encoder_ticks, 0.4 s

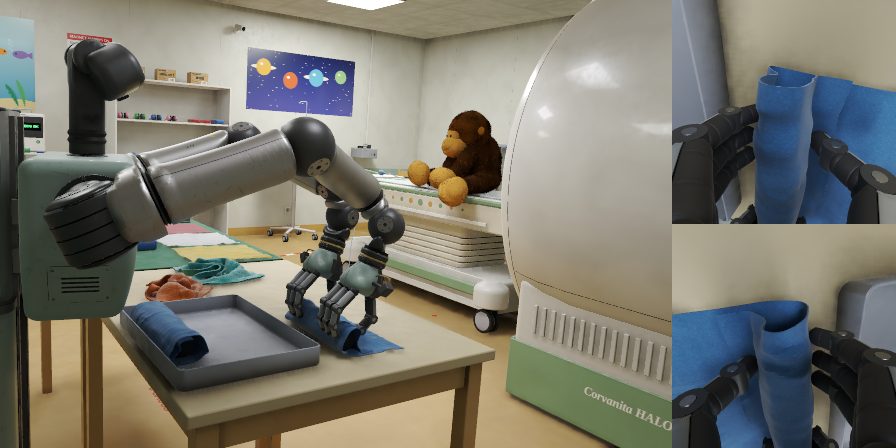R joints 115 0 -132 69 -74 56 -44, 541 -73 839, -36 -3 -93, -91 -20 36, 48, tips 0 -33 145, 23 31 146, 0 33 147, -23 32 146. L joints 114 15 -121 84 -69 46 -10, 510 68 838, -35 -13 -93, 91 19 -36, 49, tips 0 33 145, 23 -27 146, 0 -34 147, -23 -34 147. Torso joints 572. Base. Camera 109 -1158 1233, 34 93 -15, 94 -34 5
3356,2053,543,2829,1204,2688,1550,48,0,-33,145,23,31,146,0,33,147,-23,32,146,3340,2215,675,3004,1265,2577,1936,49,0,33,145,23,-27,146,0,-34,147,-23,-34,147,572,0,0,2048

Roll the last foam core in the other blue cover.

3382,2139,635,2959,1251,2516,1658,60,0,-40,145,23,39,146,0,38,147,-23,38,146,3374,2225,696,3074,1272,2463,1998,60,0,40,145,23,-38,147,0,-38,147,-23,-38,147,572,0,0,2048
